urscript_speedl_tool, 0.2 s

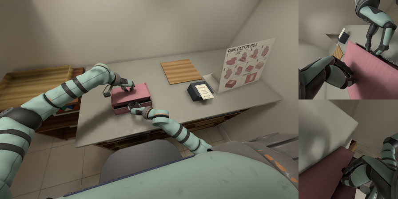R -75 508 285, -25 42 87, -96 0 -27, 8, tips 13 29 105, 18 50 106, 4 50 105. L -112 481 366, -5 98 20, -96 1 -27, 8, tips 13 -29 104, 17 -49 105, 3 -50 106. Base. Head -14 53. Camera 1396, 2 85 53, 100 -2 0

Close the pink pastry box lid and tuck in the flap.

speedl(in_tool([0.036, -0.005, -0.088, 0.02, 0.00, 0.05]), a=5) # right
rq_move(222) # right
set_thumb([0.000, 0.000, 0.000]) # right
set_index([0.000, 0.000, 0.000]) # right
set_middle([-0.002, 0.007, -0.004]) # right
speedl(in_tool([0.010, -0.002, 0.018, 0.00, 0.00, 0.00]), a=5) # left
rq_move(228) # left
set_thumb([0.000, 0.000, 0.000]) # left
set_index([0.000, 0.000, 0.000]) # left
set_middle([0.000, 0.000, 0.000]) # left
set_base([0.000, 0.000, 0.00])
set_head([0.00, 0.00])
